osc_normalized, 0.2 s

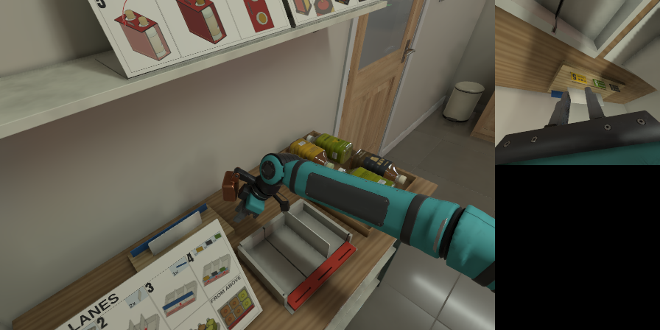R 724 -115 143, 51 23 -83, -41 91 0, 28. Camera 392 309 769, 43 -65 -63, -86 -50 -7

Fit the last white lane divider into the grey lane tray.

[0.310, 0.165, 0.004, -0.010, -0.004, 0.344, 0.49]
